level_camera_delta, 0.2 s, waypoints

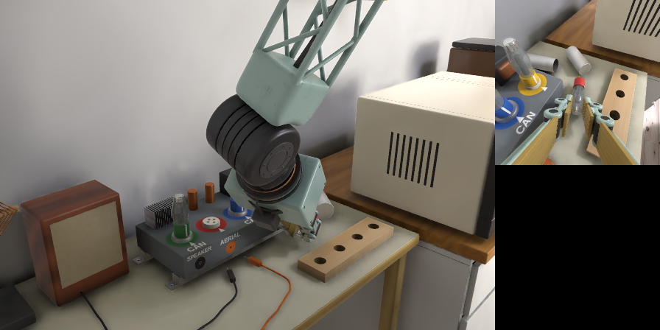R 90 426 741, 25 73 64, 89 9 -45, 22. Base. Camera 469, 0 38 93, 100 1 0

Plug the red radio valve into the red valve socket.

R502473493494501505490 B500500500
